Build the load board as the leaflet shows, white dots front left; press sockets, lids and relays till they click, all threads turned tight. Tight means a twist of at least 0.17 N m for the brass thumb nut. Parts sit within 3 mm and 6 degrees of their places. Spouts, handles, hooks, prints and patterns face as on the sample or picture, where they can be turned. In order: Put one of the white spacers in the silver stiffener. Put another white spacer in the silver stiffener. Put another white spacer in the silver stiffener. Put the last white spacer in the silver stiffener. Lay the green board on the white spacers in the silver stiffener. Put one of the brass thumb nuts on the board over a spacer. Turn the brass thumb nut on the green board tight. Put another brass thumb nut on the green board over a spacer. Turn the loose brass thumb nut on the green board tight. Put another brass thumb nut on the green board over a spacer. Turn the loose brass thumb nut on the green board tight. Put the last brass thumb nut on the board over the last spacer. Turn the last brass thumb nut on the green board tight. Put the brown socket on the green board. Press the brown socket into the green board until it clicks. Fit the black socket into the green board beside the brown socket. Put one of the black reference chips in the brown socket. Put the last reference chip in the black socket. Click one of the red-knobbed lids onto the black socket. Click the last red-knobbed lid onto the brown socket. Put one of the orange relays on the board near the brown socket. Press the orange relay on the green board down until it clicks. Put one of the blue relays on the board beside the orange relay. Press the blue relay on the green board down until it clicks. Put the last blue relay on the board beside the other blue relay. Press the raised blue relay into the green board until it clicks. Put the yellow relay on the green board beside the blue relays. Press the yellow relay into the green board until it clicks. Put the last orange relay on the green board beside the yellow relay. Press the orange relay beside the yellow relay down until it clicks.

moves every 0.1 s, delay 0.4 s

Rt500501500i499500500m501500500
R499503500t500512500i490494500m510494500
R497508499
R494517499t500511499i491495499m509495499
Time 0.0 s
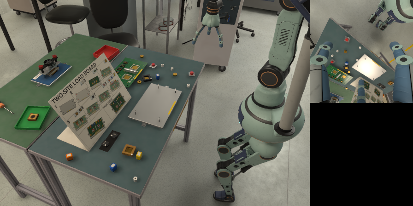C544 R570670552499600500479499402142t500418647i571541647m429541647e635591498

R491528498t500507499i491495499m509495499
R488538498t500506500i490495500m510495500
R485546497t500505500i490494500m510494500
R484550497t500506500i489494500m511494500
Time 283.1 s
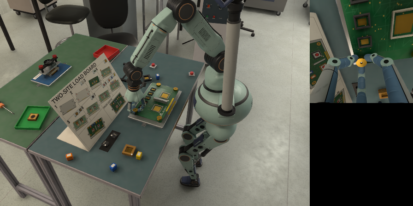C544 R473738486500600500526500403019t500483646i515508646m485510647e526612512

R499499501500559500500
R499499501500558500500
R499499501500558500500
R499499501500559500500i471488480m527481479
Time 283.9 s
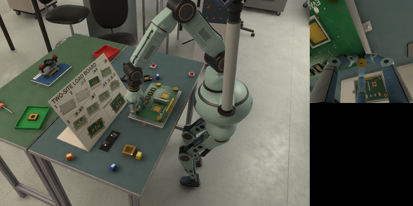C544 R473738486500600500400500494019t500483646i516507646m485509646e526612512

R500499502500559500500
R501499502500559500500
R501499501500558500500i472489481
R501499501500559500500
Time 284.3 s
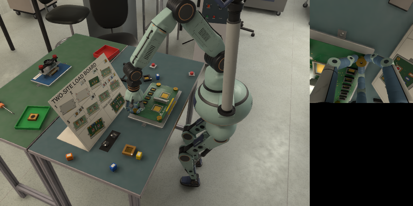C544 R473738486500600500432500574019t500483646i515508646m484509646e526612512

R501499501500558500500
R501499501500559500500
R501499501501555500500
R501499500501534500500
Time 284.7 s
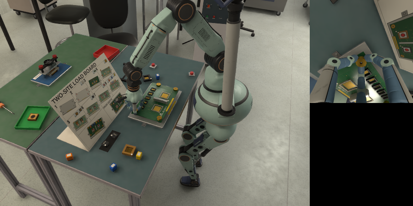C544 R472738486500600499515501599019t500483646i515508646m484509646e526612512

R501499500500512500500
hold
hold
Rt500511495i485494492m515490491
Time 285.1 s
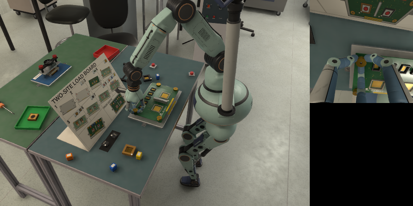C544 R472738486500600500577500563019t500483646i515508646m484509646e526612512

Rt500499500i499500500m501500500
Rt500498500i502501500m498501500
Rt500496500i503502500m497502500
Rt500495500i504503500m495503500
Rt500495500i505504500m496503500
Rt500497500i503503500
Rm499501500
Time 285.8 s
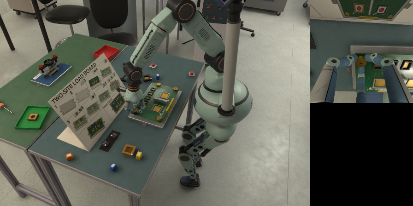C544 R473738486500600500578500562024t500480646i517509646m482510647e526612512

R500500500500487500500
R500500500500463500500
R500500500500447500500
R500500500500443500500
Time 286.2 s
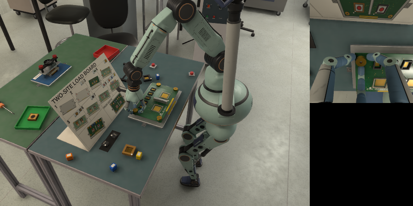C544 R473737486500600500578500562034t500475646i521512646m478512647e526612512

R500500500500442500500
R500500500500441500500
R500499500500442500500
R500499500500442500500
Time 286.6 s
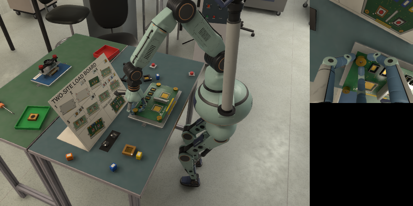C544 R473737486500600500520500598034t500475646i521513646m478512647e526612512

R500500500500441500500
R499500500500441500500
R499500500500441500500
R500500500500443500500
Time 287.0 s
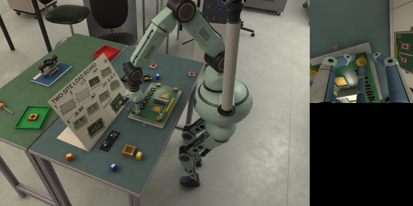C544 R473737486500600500445500584034t500475646i521513646m478512647e526612512

R501500500500442500500t500504500i497498500m505497499
R500499500501441500500
R500500500501454500500m505497500
R500500500500478499500t500504500i496498500m504498500
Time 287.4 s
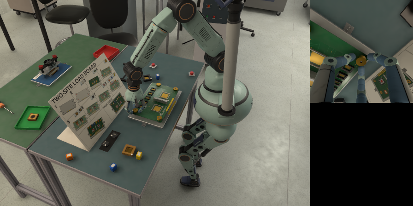C544 R473737486500600500401500510034t500475646i521513646m478512647e526612512

Rt500504500i496498500m504498500
R500500500500500500500t500504500i496497500m500501500
Rt500503498i495497497m506497497
Rt500512494i484490490m517490490
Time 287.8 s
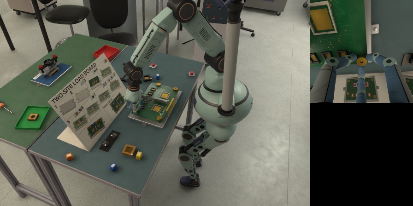C544 R473737486500600500420500440026t500479646i518511646m483510647e526612512

Rt500519489i475485483m527484482
R500500501500514500500t500521488i473485481m528484480
R500499501500537500500i473486482
R500499500500553500500t500515493i479491488m521487487
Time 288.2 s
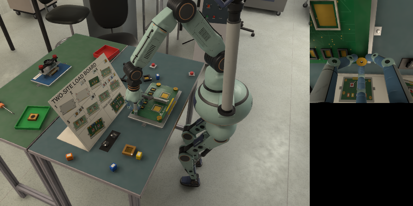C544 R473737486500600500420500439022t500481646i517510647m484509647e526612512

R500499500500559500500i477490487m522486486
R500499501500558500500t500518491i475489485m524485484
R500499501500558500500t500520489i472487482m527483481
R500499501500559500500i472488482
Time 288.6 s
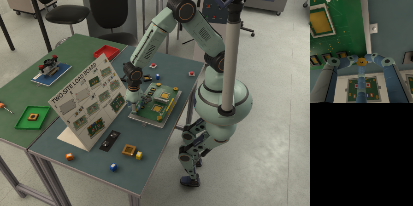C544 R473737486500600500404500472019t500483645i516508645m485509646e526612512

R500499501500559501500
R500499501500559501500
R500499501500558500500
R500499501500558500500
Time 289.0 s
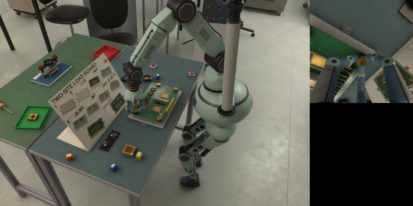C544 R473737486500600500418500557019t500482645i516508645m485508646e526612512

R500499501500559500500
R500499501500560500500
R500499501500559500500
R500499500500546500500
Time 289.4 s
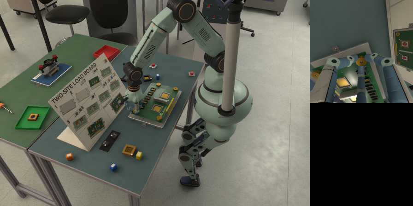C544 R473737486500600500492500600019t500482645i516508645m485508646e526612512

R500499500500521500500
Rt500518490i476490485m525486483
Rt500514493i481493490m521489488
hold
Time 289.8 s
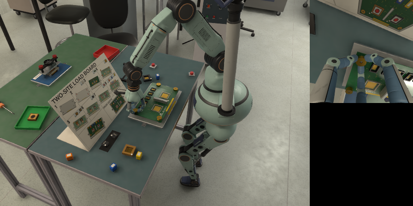C544 R473737486500600499576500565019t500482645i515508645m484508646e526612512

hold
Rm521488487
R501498501
hold
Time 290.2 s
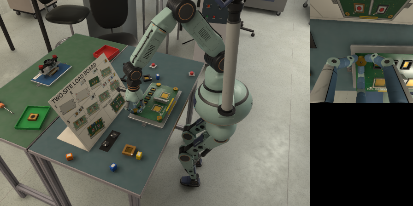C544 R473737486500600499578500562020t500482645i515509646m484508646e526612512

Rt500515492i480492488m523488486
Rt500518491i477490486m525487483
Rt500520489i475489484m528485481
Rt500521488i473488482m529485479
hold
Ri474488483
hold
hold
R500500500
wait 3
Rt500518491i476489485m526486483
R501499501t500508496i488495494m513493493
R501498501t500499500i501500500m499500500
Rt500498500i502501500m498501500
Rt500496500i504502500m497503500
Rt500492500i507505500m493506500
Rt500491500i507505500
Rt500495501i505503501
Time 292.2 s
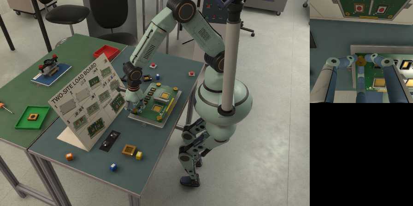C544 R473737486500600499578500562022t500480646i516509646m483508647e526612513

hold
hold
R500499500
hold
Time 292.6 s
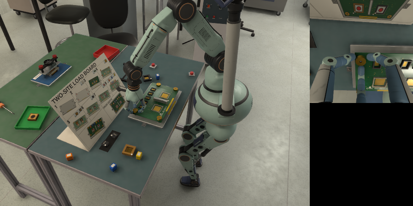C544 R473737486500600499578500562038t500472646i523513646m477513647e526612513

hold
hold
hold
hold
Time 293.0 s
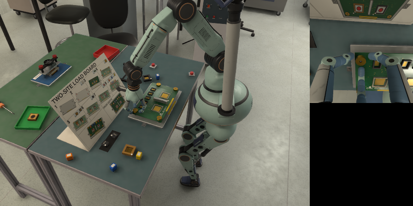C544 R473737486500600499578500562041t500472647i524514647m475514647e526611513

hold
R500501500
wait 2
R500500500500497500500
R500500500500491500500
R500500500500482500500
R500500500500474500500
R500500500500466500500
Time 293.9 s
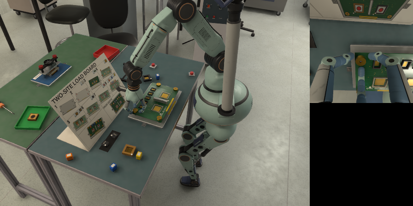C544 R473737486500600499578500563041t500472647i524514647m475514647e526612513

R499500500500460500500
R499501499500457500500
R500501499500456500500
R500500500500457500500
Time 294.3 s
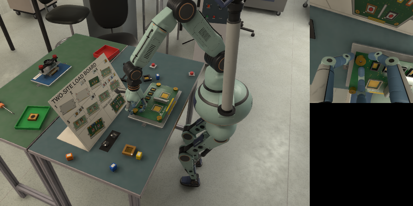C544 R473737486500600500554500584041t500472647i524514647m475514647e526612513

R500500500500457500500
R500500500500457500500
R500501500500458500500
R500501500500463500500
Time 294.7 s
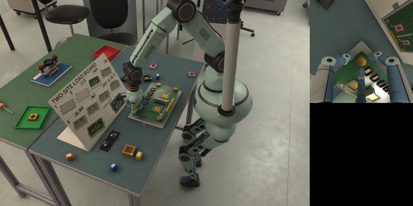C544 R473737486500600500484500599041t500472647i524514647m475514647e526612512

R500500500500470500500
R500500500500479500500
R500500500500487500500t500505500i495497500m504497500
R500500500500494500500
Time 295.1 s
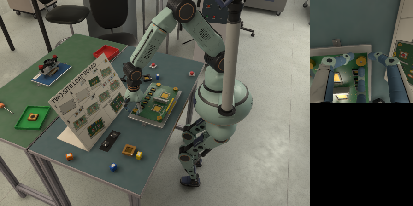C544 R473737486500600500434500575040t500472647i524514647m475514647e526612512

Rt500505500i495497500m504497500
Rt500505500i495497500m505498500
Rt500505500i495497500m505498500
Rt500505500i495497500m505498500
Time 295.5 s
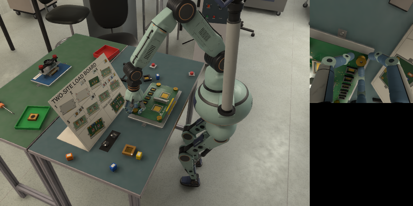C544 R473737486500600500415500553034t500475647i521512647m478513647e526612512

Rt500505500i495497500m505497500
Rt500504498i494497497m505497498
Rt500513493i483490490m516491491
Rt500521488i474485481m525485482
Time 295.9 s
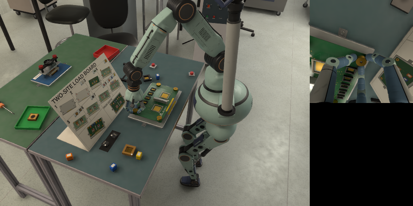C544 R473737486500600500415500553024t500480647i517510647m482511647e526612512

Rt500523487i471483479m528484480
hold
hold
hold
hold
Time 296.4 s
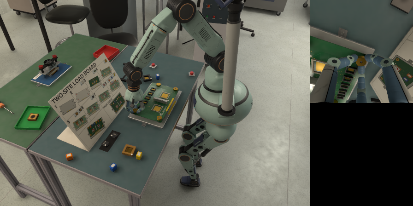C544 R473738486500600500415500553019t500482646i515509646m484509646e526612512

R499499500
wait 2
R499499500500506500500
R499499500500512500500
R500499500500514500500
R500499500500514500500
R499499500500513500500
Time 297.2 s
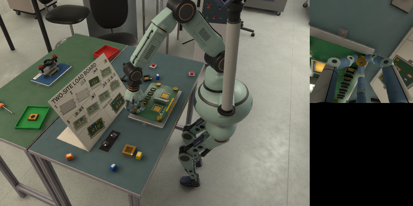C544 R473737486500600500416500554019t500482646i515509646m484509646e526612512

R499499500500514500500
R499499500500514500500
R499499500500514500500
R500499500500514501500i473483479m528486481
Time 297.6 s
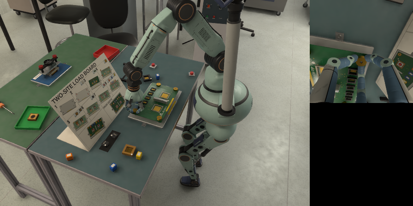C544 R473737486500600500429500570019t500482646i515509646m484509646e526612512

R500499500500513501500
R499499500500513500500
R499499500500514500500
R499498500500514500500
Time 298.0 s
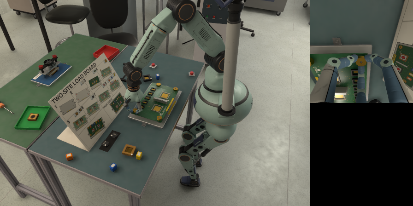C544 R473738486500600500446500584019t500482646i514509646m484508646e526612512

R499498500500513500500
R499499500500514500500
R499499500500514500500
R499498500500513500500
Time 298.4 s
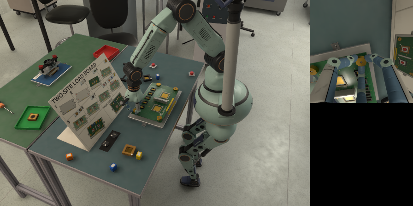C544 R473737486500600500464500593019t500482646i515508646m484509646e526612512

R499498500500513500500
R499499500500514501500
R499499500500514501500
R499498500500513500500
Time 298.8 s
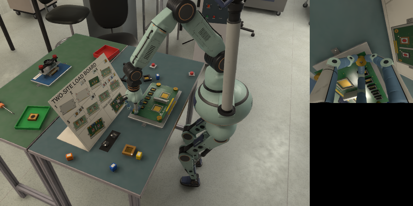C544 R473738486500600500484500599019t500482646i514508646m484509646e526612512

R499498500500513500500
R499499500500514500500
R499498500500514500500i474482480
R499498500500514500500
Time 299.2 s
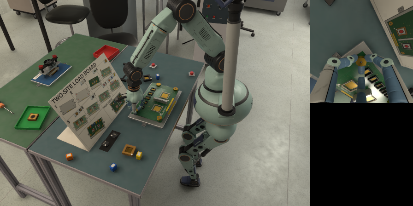C544 R473738486500600500505500600019t500482646i514509646m484509646e526612512

R499499500500514501500
R499498500500513501500
R499498500500513500500
R499499500500514500500
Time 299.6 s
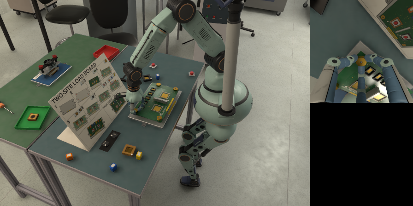C544 R473737486500600500526500597019t500482646i515508646m484509646e526612512

R499498500500514500500
R499498500500513500500
R499499500500513500500
R499498500500514501500
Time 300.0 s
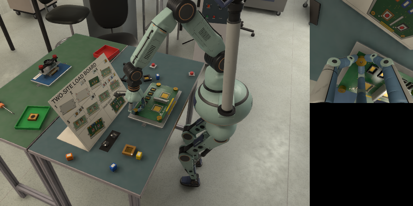C544 R473738486500600500545500589019t500482646i515508646m484509646e526612512

R499498500500513501500
R499499500500508500500
hold
hold
